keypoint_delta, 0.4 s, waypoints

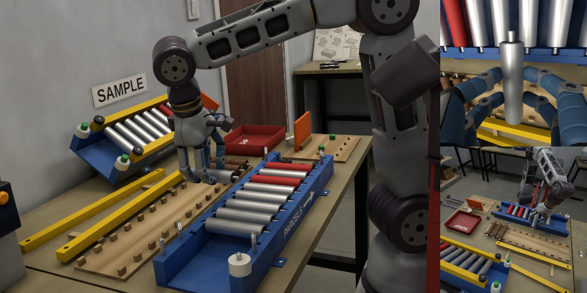R -59 324 857, 13 96 25, -45 28 -85, 21, tips 19 -19 146, 18 17 146, -18 18 146, -18 -19 146. Camera 434, -3 30 95, 99 10 0

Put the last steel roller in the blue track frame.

R520516361494504486507496511t500524489i500467482m500468483r500533483
